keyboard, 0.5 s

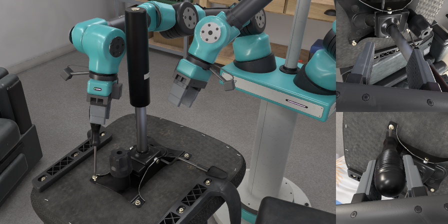R -177 476 742, -14 97 -22, 7 23 97, 33. L 33 450 781, -42 87 -26, -54 -47 -70, 49. Camera 1450, 0 53 85, 100 0 0

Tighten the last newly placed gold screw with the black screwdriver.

R> a2 i8 q54 j13 x33
